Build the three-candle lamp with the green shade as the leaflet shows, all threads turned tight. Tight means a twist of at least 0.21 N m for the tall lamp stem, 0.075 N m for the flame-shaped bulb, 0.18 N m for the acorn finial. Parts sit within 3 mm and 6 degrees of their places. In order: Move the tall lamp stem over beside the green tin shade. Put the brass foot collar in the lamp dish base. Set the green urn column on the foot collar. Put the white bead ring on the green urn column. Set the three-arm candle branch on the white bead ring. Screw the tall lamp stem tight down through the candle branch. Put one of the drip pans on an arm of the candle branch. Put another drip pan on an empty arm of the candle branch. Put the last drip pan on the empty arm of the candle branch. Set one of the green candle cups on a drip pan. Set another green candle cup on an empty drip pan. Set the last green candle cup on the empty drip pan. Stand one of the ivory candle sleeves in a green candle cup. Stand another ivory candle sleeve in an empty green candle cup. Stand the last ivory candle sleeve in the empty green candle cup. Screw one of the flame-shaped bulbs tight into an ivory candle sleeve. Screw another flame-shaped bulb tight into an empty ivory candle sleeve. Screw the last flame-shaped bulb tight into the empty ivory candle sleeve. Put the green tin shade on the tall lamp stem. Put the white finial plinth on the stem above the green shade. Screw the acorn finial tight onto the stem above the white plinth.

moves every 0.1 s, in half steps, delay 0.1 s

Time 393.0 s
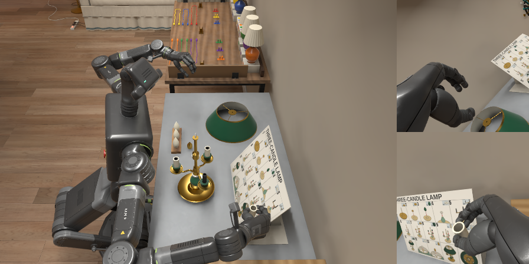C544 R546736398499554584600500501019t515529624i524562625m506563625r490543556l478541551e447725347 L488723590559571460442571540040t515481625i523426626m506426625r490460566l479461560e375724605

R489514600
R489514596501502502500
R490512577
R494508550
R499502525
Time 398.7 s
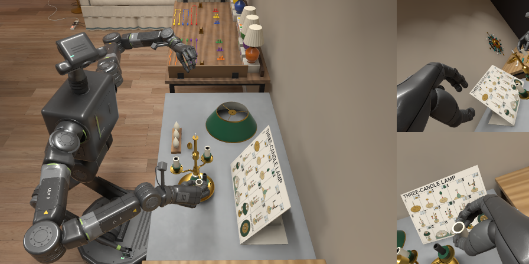C544 R502733424531555578593501463019t515529624i524562625m506563625r490543556l478541551e397711354 L489703568540571441461571559040t515481625i523426626m506426625r490460566l479461560e389702625

R551524559
R532516535499502498500
R514508515
R505502504
hold
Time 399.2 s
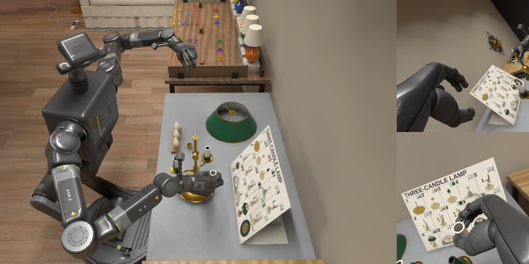C544 R513739438532555577592500462019t515529624i524562625m506563625r490543556l478541551e413721361 L489703568540570441461571559040t515481625i523426626m506426625r490460566l479461560e389702625

hold
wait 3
R498500496
hold
R498498496
Rt501513497i498493498m500494498
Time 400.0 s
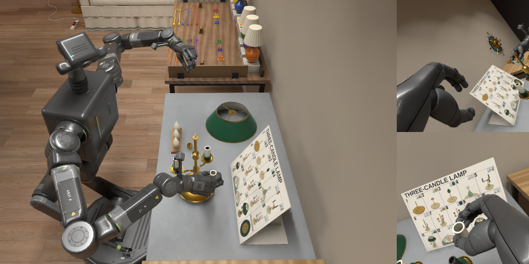C544 R513739438532555577592500462019t515529624i524562625m506563625r490543556l478541551e413721361 L489703568540570441461571559040t515481625i523426626m506426625r490460566l479461560e389702625

hold
hold
R498500501
R496500505
R495500507498500501500
